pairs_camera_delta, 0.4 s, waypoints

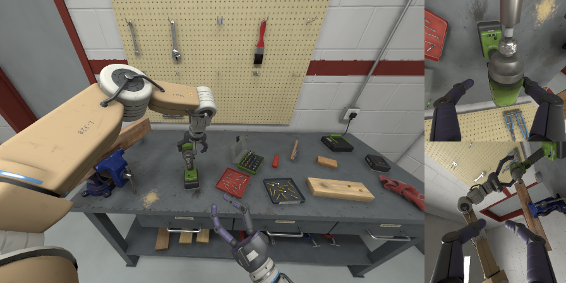R 25 168 394, -53 -69 49, -60 71 36, 34, tips 0 -25 146, 0 25 147. L -94 41 691, -22 53 82, -97 -7 -21, 86, tips 0 55 146, 0 -48 147. Camera 628, 0 -83 -55

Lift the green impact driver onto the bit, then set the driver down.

R: position x=+0 y=+0 z=+0 grip=+1 thumb thumb_x=+0 thumb_y=+0 thumb_z=+0 index index_x=+0 index_y=+1 index_z=+0 | L: position x=+5 y=-26 z=-31 rotation rx=-0.1 ry=-0.1 rz=+0.1 grip=-2 thumb thumb_x=+0 thumb_y=-4 thumb_z=+0 index index_x=+0 index_y=-2 index_z=-1
